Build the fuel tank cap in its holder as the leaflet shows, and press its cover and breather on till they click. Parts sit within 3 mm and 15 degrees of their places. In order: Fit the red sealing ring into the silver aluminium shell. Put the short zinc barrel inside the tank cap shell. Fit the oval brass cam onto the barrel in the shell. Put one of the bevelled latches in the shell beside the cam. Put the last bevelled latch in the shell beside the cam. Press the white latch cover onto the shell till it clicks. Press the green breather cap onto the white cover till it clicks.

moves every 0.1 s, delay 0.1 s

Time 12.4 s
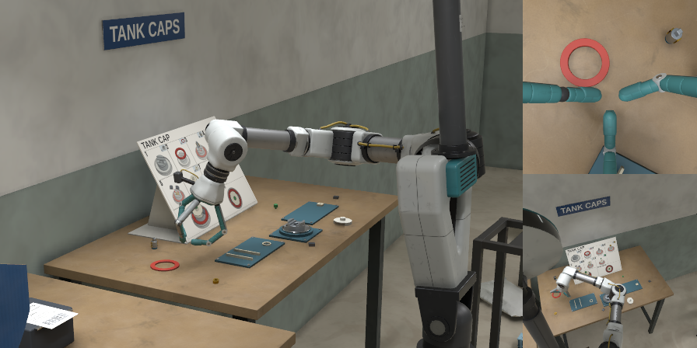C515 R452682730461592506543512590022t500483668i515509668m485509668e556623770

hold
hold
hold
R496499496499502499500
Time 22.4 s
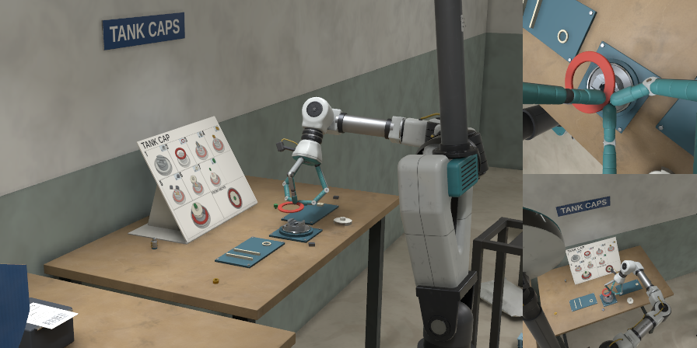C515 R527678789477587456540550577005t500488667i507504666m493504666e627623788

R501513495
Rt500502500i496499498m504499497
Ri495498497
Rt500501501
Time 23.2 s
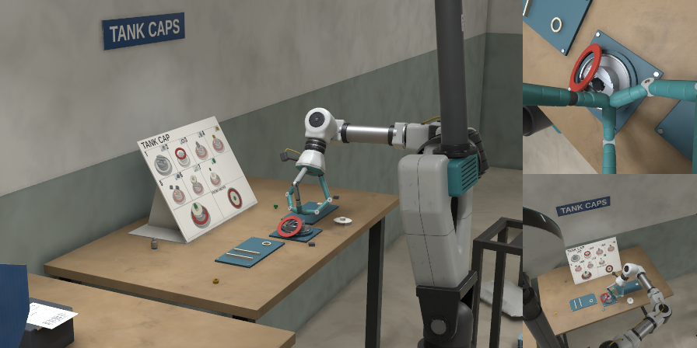C515 R528682789477586454539551577000t500493665i505503666m494502666e627624788

hold
Rt500505500
Rt500503498i496498497m505498497
Rt500503497i495498496
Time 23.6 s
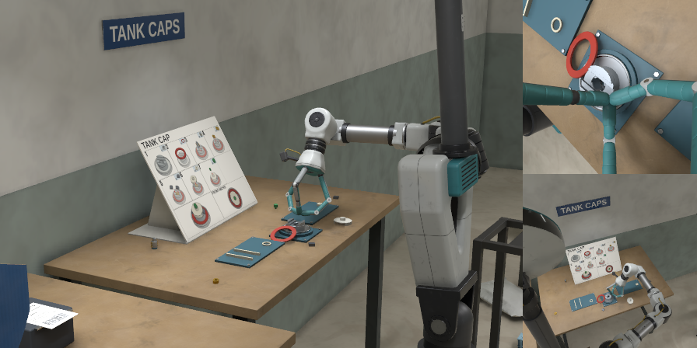C515 R528682789477586454539551577000t500494668i505503669m495503669e627624788

R500496497t500499498i499500497m501500497
R500493495502502499500t500492499i506504498m494504498
R499493491506505497500t500489500i510506499m490506499
R499494488510508494500t500490501
R498496486514513492500i505503501m495503501
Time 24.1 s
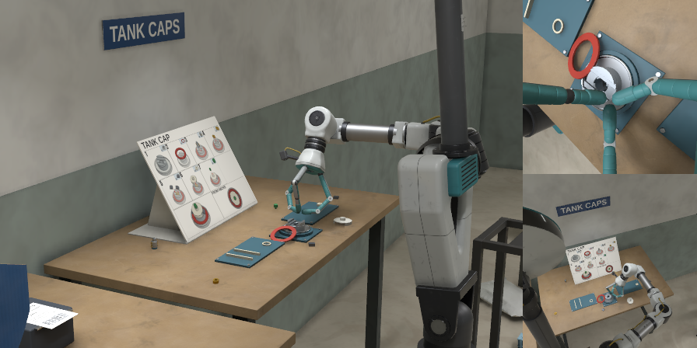C515 R527681787477588457542548577017t500485667i513508667m487507667e628623788

R497497485516517490500t500499500
R497497484518521490500
R497498483519523490500
R497498483520524492500
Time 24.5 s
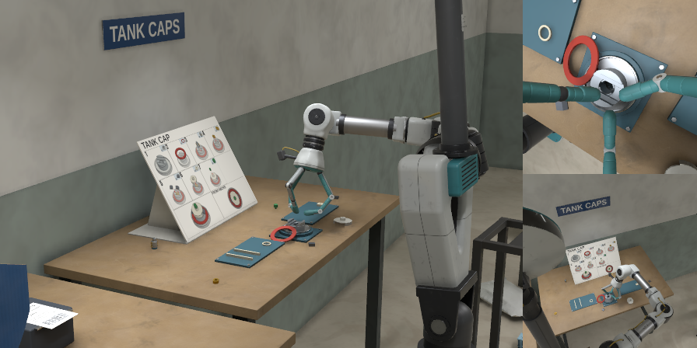C515 R527681784481595477560530575023t500482668i515509668m484509668e628620788

R497498482520526493500
R497499482518528495500
R496499481516532497500
R496500480509536499500
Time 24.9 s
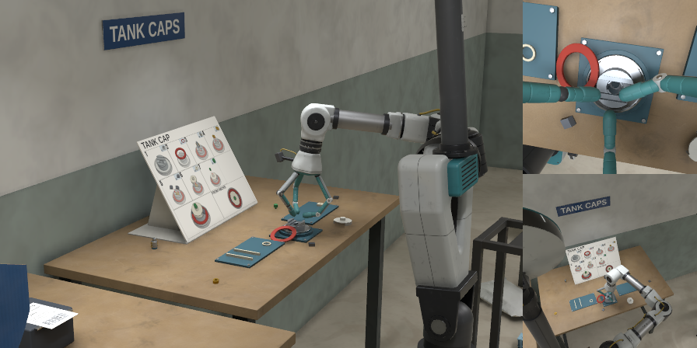C515 R526682781485599503580511559023t500482668i515509668m484509668e624619789

R496499480503539501500
R496500480498541502500e486501501
R496501480497542502500e483500501
R495502480500541498500
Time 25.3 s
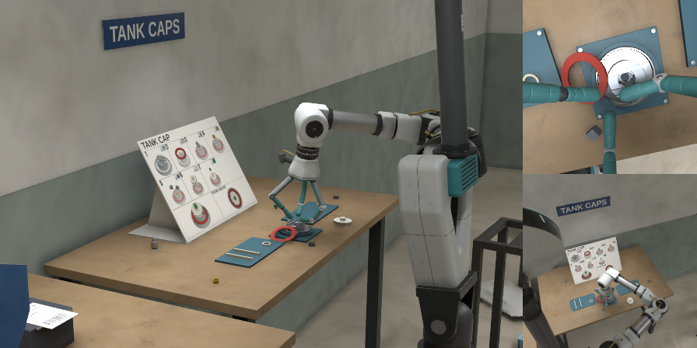C515 R525682776488599512597509521023t500482668i515509668m484509668e618619789

R494503481504539493500
R494505482508536489500
R494507484510534487500
R496508487512530488500e446496493
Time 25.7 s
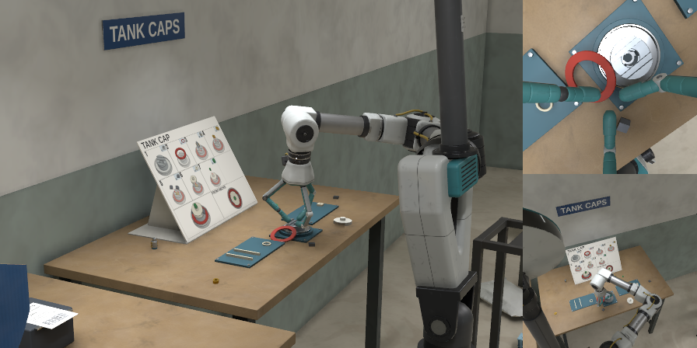C515 R524684771501598519598503480023t500482668i515509668m484509668e603620789

R497510490512526489500e454489493
R499510495510520491500e466486494
R501510498507513494500e477490495
R501507500504507496500
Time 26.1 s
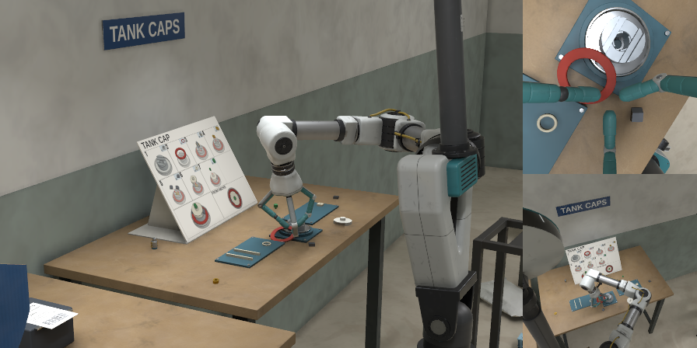C515 R524687769519594527589495454023t500482668i515509668m484509668e590617786

hold
R501500499
hold
hold
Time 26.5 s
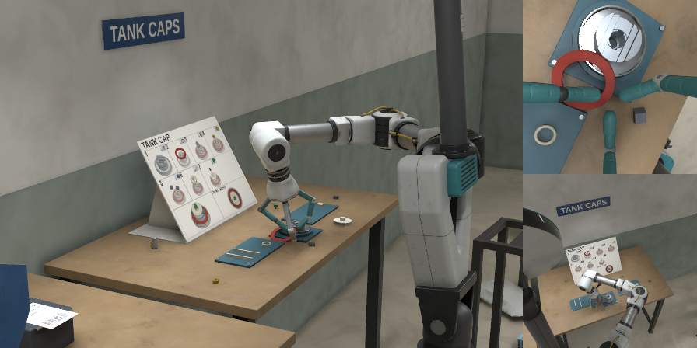C515 R525688769523593529586494450023t500482668i515509668m484509668e588616786

hold
hold
R500499499
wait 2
R501502500
R501506501501500501500e503497501
R502509502e504495501
R502509502e504494501
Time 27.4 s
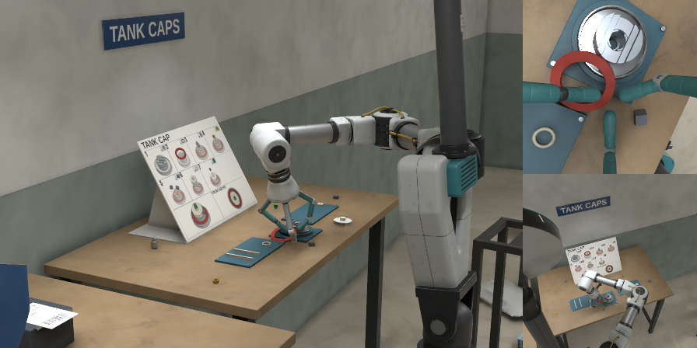C515 R525690770522593529586495450023t500482668i515509668m484509668e589616786

Re503496501
hold
hold
hold
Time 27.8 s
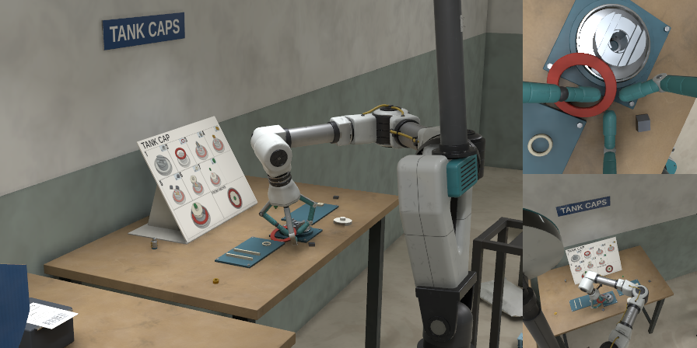C515 R525692770522593529587495450023t500482668i515509668m484509668e589615786

hold
Rt500505500i496497500m505498500
hold
Rt500505500i496497500m505497500
Rt500505500i495498500m504497500
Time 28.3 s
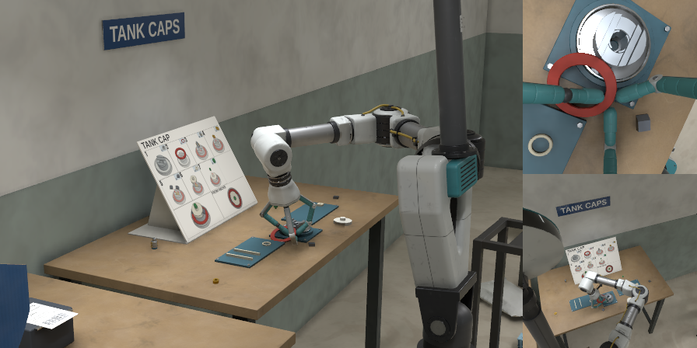C515 R525692770522593529587496450013t500487668i512507668m489507668e589615786

Rt500501500i495497500m504497500
Rt500502498i498499498m502498498
Rt500504497i498497497m504497496
Rt500505497i498497497
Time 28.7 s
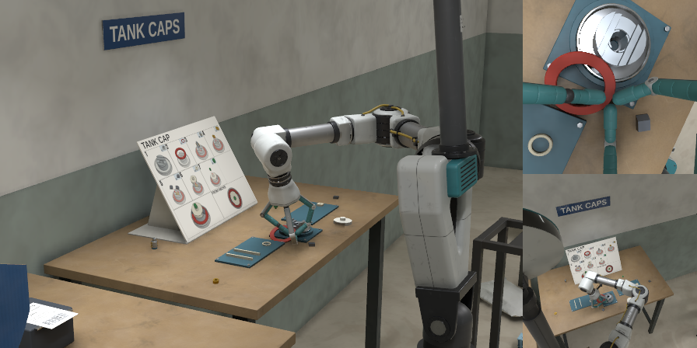C515 R525692770522593529587496450005t500490666i508505666m493504666e589615786

Rt500504498i496498498m504498498
Rt500503499
Rt500502500
Rt500502500i497499499m503498499
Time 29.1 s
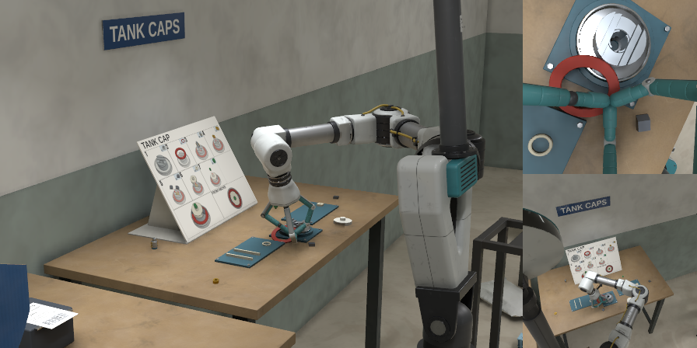C515 R525692770522593529587495450000t500493665i506503665m495503665e589615786

Rt500497502i498499502m502499502
Rt500497502i497499502
Rm503498501
Rt500502500i498500499m502499499
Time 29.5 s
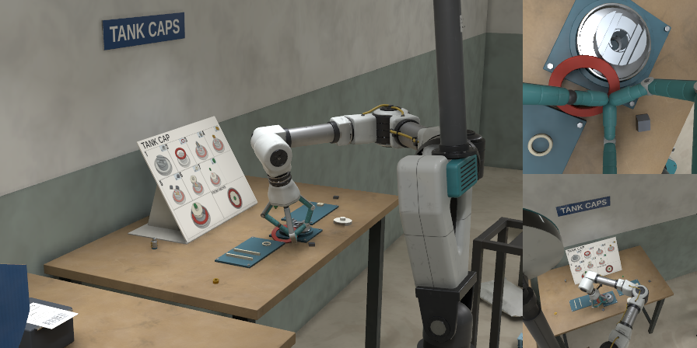C515 R525692770522593529587495450001t500491667i506502668m495503668e589615786

Rt500501500i498500499m502500499
Rt500505500i496499499m503499499
hold
Rt500498500i503502499m497502499
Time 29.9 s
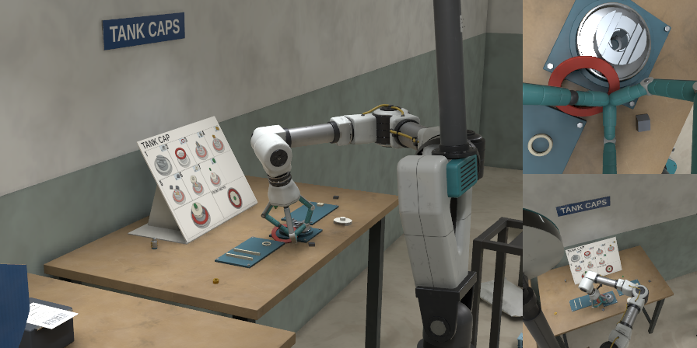C515 R525692770522593529587496450000t500494668i505503668m495503668e589615786

Rt500491499i508505499m492505499
Rt500487499i512507499m488507499
Rt500490500m491505500
hold
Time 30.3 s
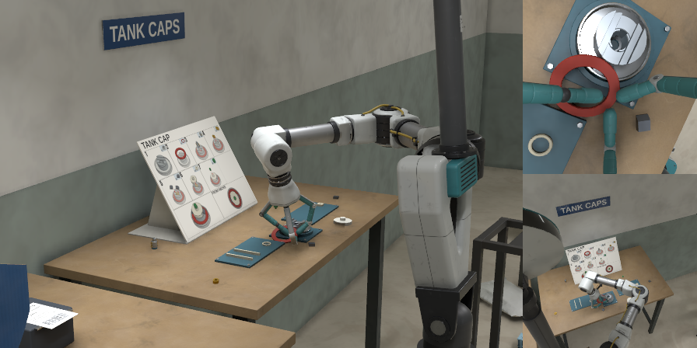C515 R525692770522593529587495450025t500481667i516509667m484509667e589615786

hold
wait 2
R501500498500500501500
R502501498
R503502498499500502500
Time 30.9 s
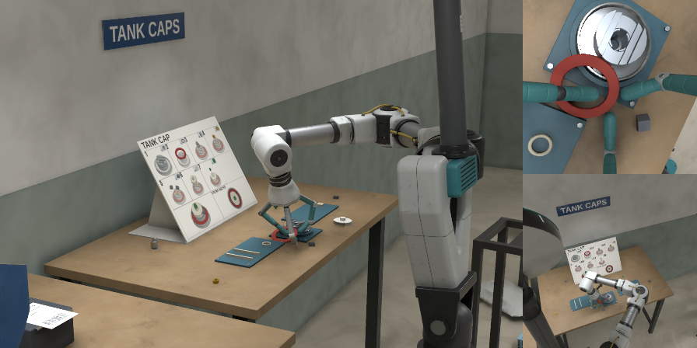C515 R525692770521593529587496450027t500480667i518510667m483510667e590615786

R504502499499500502500
R503501499499500502500
hold
hold
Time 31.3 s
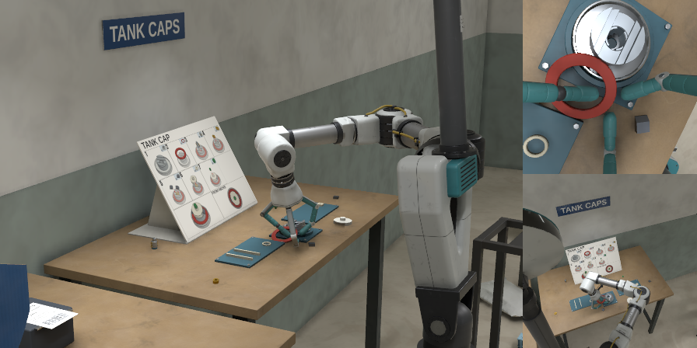C515 R526693770519594528587497450027t500480667i518510667m483510667e592615787

hold
Rt500505500i496498500m504498500
hold
Rt500505500i496498500m504498500
Rt500505500i496498500m504498500
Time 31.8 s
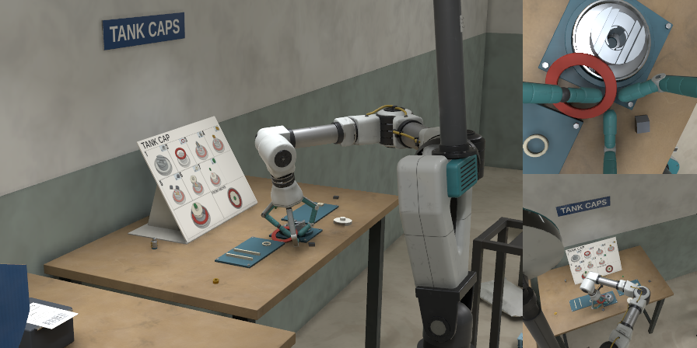C515 R526693770519594528587497450018t500485667i514508667m487508667e592615787

Rt500505500i496498500m504498500
Rt500500501i496498500m504497500
Rt500501499i499499499m501499499
Rt500504497i497497497m503498497
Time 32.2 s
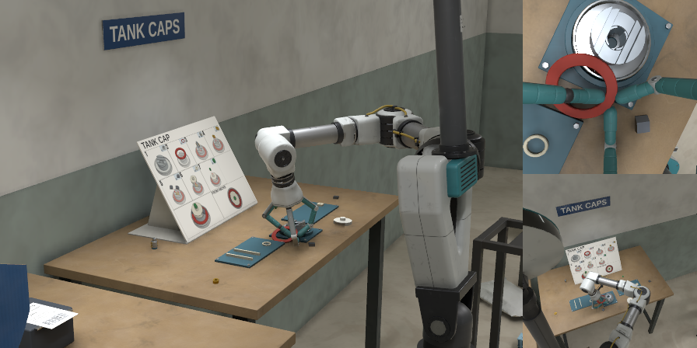C515 R526693770519594528587497450012t500487668i510507668m490506668e592615787

Rt500506496i497497497m503497497
Rm504497498
Rt500505498i497497499m503497499
hold
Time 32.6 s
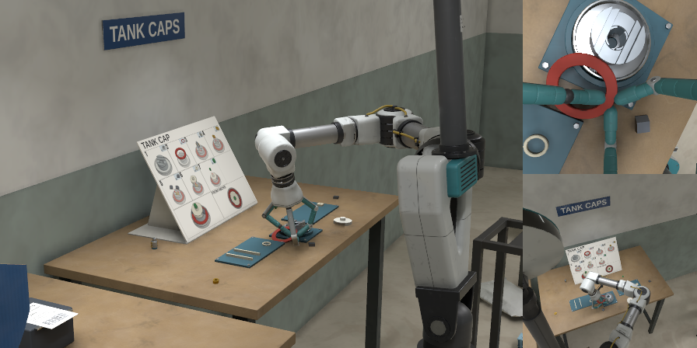C515 R526693770519594528587497450010t500488667i510506666m491506666e592615787

hold
hold
R500497499
hold
R501495499
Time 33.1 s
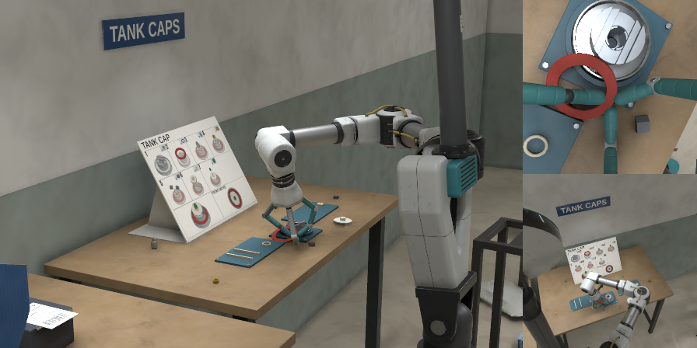C515 R526693770519594528587497450010t500488667i509506667m491506667e592615787

R501490498
R501483498
R500478498
R500475499
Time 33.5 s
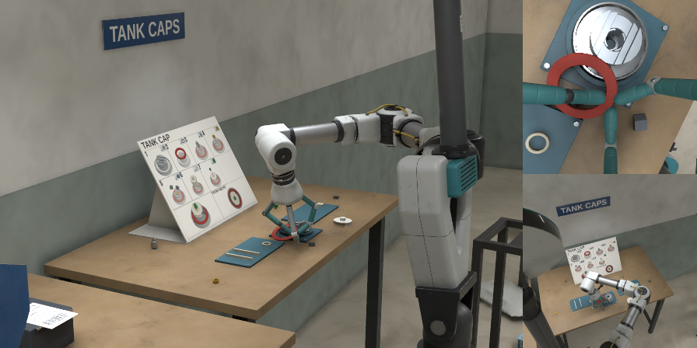C515 R526690770519594528587497450010t500488667i509506667m491506667e592614787

R500476499i498496498m502496498
R500478499e502487500
R501484499e502489500
hold
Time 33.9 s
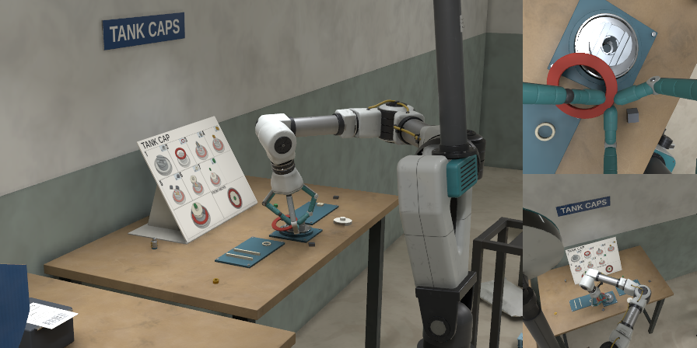C515 R526683770519594528587497450010t500488667i510506666m491506666e592610787

hold
hold
hold
R501498502499497500500
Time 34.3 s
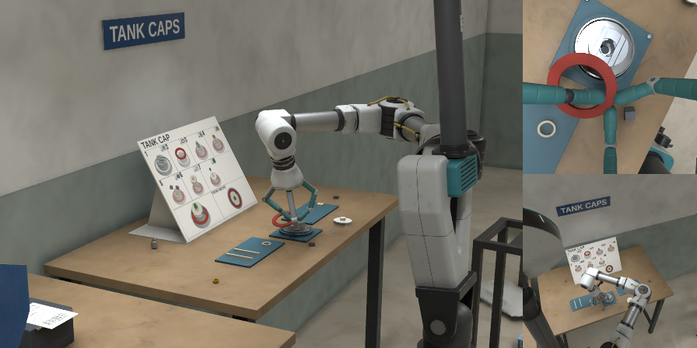C515 R526682770519594528587497450010t500488667i510506666m491506666e592609787

R502498506498493499500
R503498509495488499500t500505497i499497499m501496499
R503498510493484498500
R503498510492480498500
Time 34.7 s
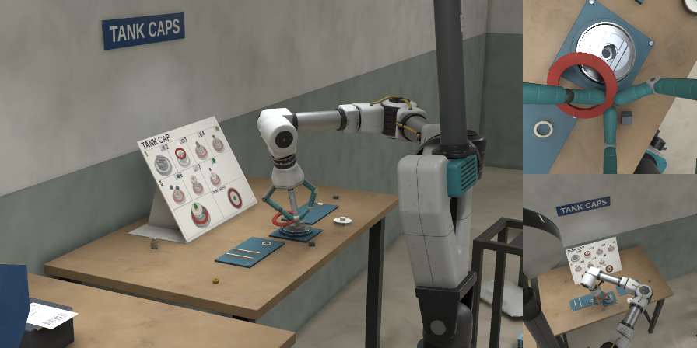C515 R527681773518595526591494460010t500488667i510506666m491506667e596609788

R502498510491477498500
R503498510491476498500
R503498510491475498500
R503498510492475499500
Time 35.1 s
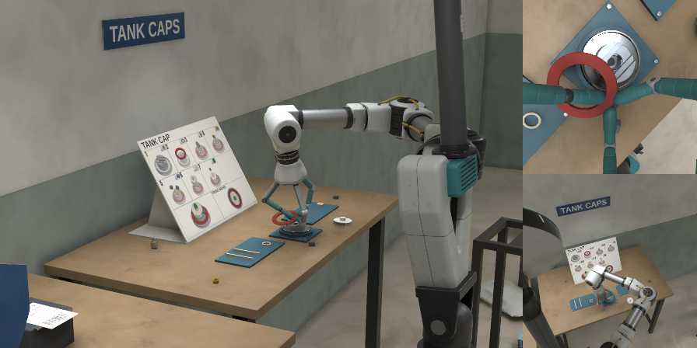C515 R527681776514597520598489485010t500488667i510506666m490506667e601610789

R503498510492475499500
R503499510492475499500
R503499510492475500500
R503499510492475500500
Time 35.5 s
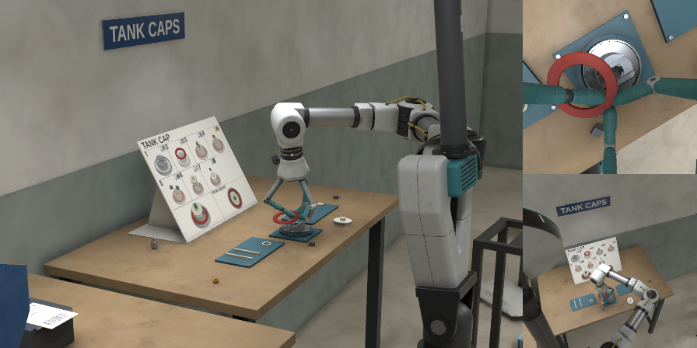C515 R528681779510598515598488513010t500488667i510506666m490506667e606610789

R503499510493475501500
R503500509493474501500
R502500509493474501500
R502500509493474501500e513500500
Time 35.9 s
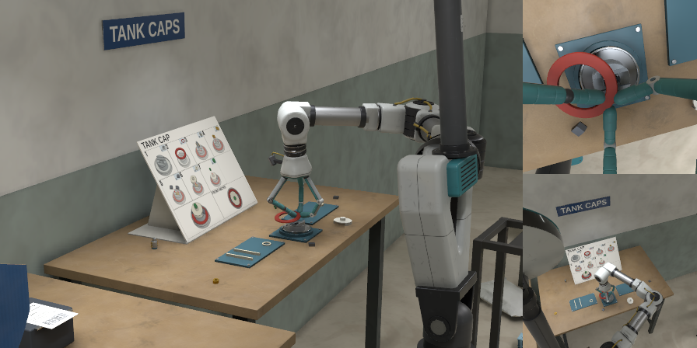C515 R528682782506599509591491541010t500488667i510506666m490506667e611611789

R503500510494475502500
R503500510494474503500
R503500510494474503500
R503501510494474503500
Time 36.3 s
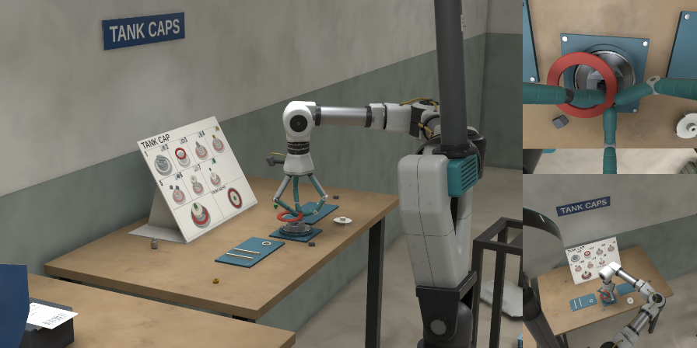C515 R529682785502600503576496565010t500488667i510506666m490505667e615612789

R503501510495475503500
R503501509496476504500
R503500509496478504500
R503500509497482503500
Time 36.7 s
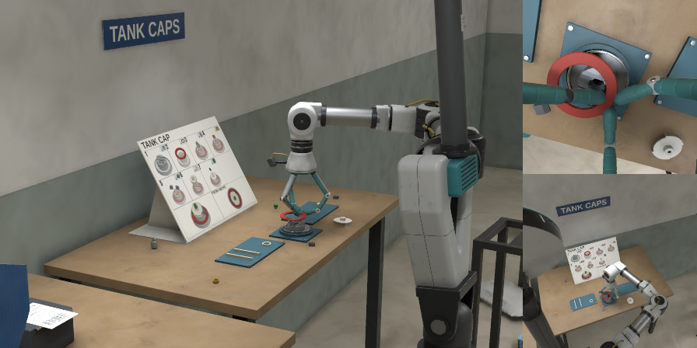C515 R529683788498600498556503583010t500488667i510506666m490505667e619613789

R502500509498487502500
R501500506
hold
R501499500500499500500
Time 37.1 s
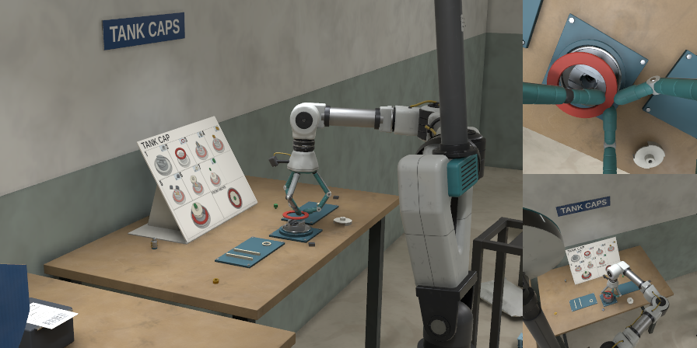C515 R529683791497600496547505588010t500488667i510506666m490505667e620613789

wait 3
R500500499500499500500
R500502499
R500504499500498499500
R500505499501497499500
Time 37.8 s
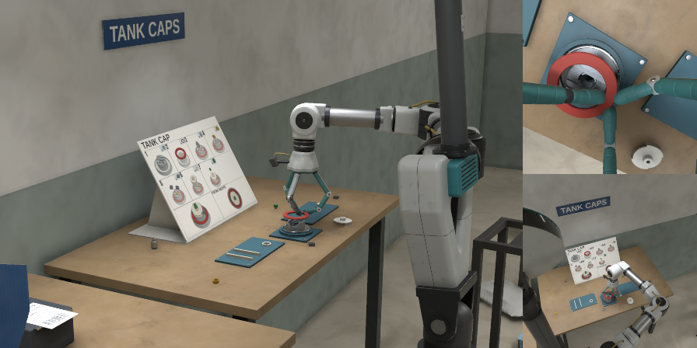C515 R529684791497600496546505589010t500488667i510506666m490505667e620613789

R500505499501497499500
R501505499t500506496
R501506499
R501506499500499500500
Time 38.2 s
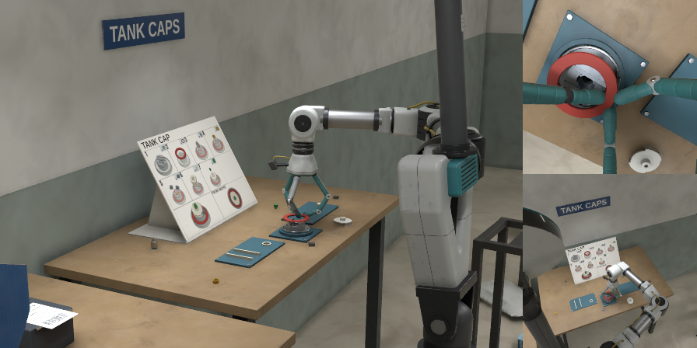C515 R529686791498600496543504590010t500488667i510506666m490506667e620614789

R500505499
hold
hold
hold
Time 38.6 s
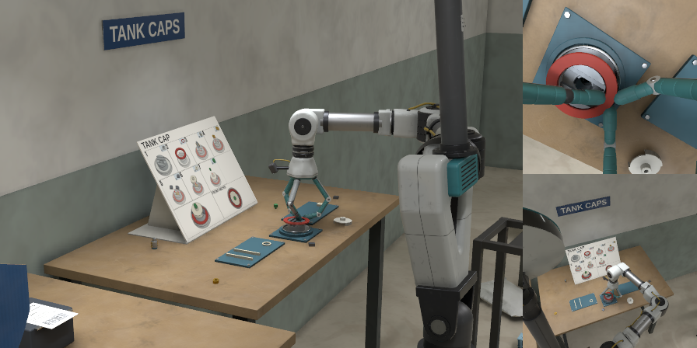C515 R530688791498600496543504590010t500488667i510506666m490506667e620614789

hold
Rt500503499i500498500m501498500
Rt500501500i499500500m501500500
Rt500499500i501500500m499500500
Rt500498500i502501500m498500500
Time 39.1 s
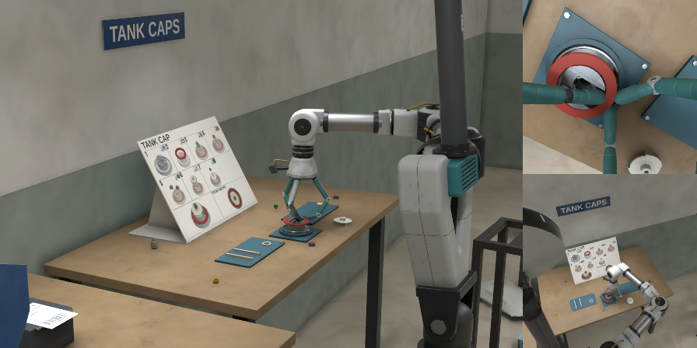C515 R529688791498600496543504590011t500487667i510507667m491506667e620614789

Rt500498499m497501499
Rt500498499i503501499
Ri502501500m498501500
Rm498501501
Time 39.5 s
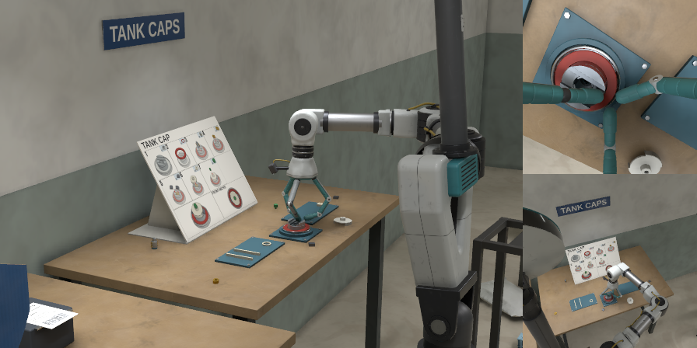C515 R529688791498600496543504590017t500485666i513508666m488507666e620614789

Rt500499501i501501501m498501501
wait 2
R501492498i501500500
R501485498
R501476498
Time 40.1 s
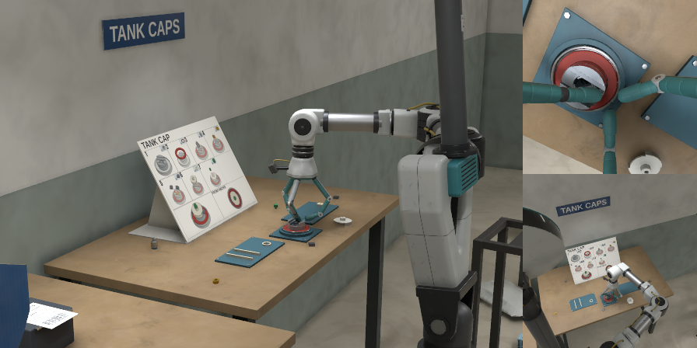C515 R530687791498600496543504590021t500483667i515509667m486508667e620614789

R501471499
R500472499
R500477499
R500485498
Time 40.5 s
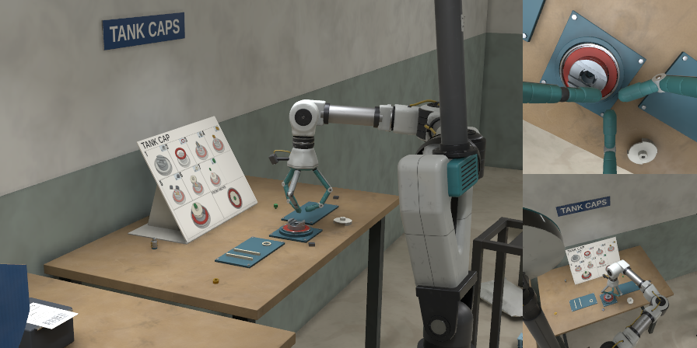C515 R530679791498600496543504590021t500483667i515509667m486508667e619612789

hold
hold
R500498499
hold
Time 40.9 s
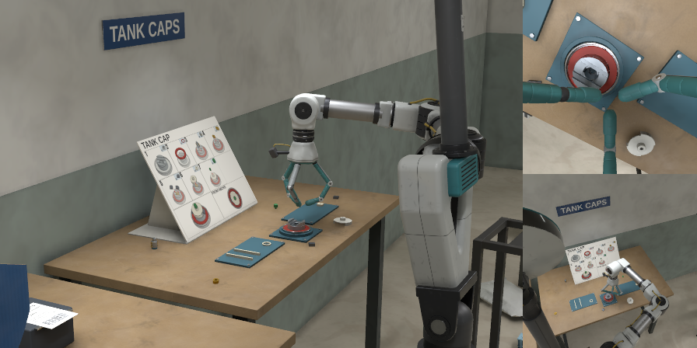C515 R530677791498600496543504590021t500483667i515509667m486508667e619612789

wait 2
B501500500
B502500500
B504500500
B505500501
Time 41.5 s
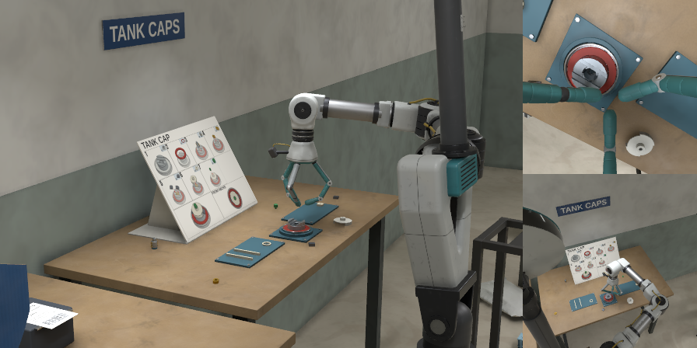C515 R529677791498600496543504590021t500483667i515509667m486508667e619612790

B507500501
B507500501
B508500500
B509500500
